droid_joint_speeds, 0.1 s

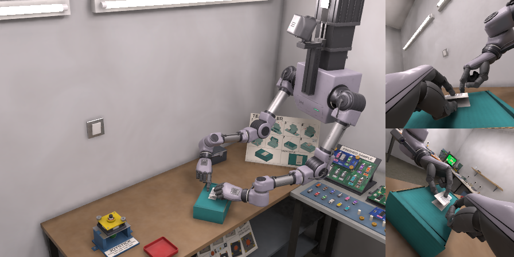R joints 35 -10 60 36 -69 -64, 632 -41 72, 11 20 -97, 45 86 23, 0, tips 32 78 95, 25 93 126, 5 40 64, -11 38 59, -27 36 54. L joints 17 -1 74 81 -43 -58, 617 59 88, 36 -70 -61, -73 20 -66, 3, tips 16 -35 124, 22 -62 126, 5 -44 74, -11 -40 66, -27 -38 59. Torso joints 602. Base. Camera 1342 1454 1119, -35 -84 -40, -93 38 2

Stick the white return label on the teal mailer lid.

[-0.01, -0.01, 0.02, -0.01, -0.01, 0.01, 1.00, 0.000, 0.000, 0.000, 0.003, 0.021, -0.001, 0.000, 0.000, 0.000, 0.000, 0.000, 0.000, 0.000, 0.000, 0.000, 0.00, 0.00, 0.00, 0.00, 0.00, 0.00, 0.91, 0.000, 0.000, 0.000, 0.000, 0.000, 0.000, 0.000, 0.000, 0.000, 0.000, 0.000, 0.000, 0.000, 0.000, 0.000, 0.000, 0.000, 0.000, 0.00]
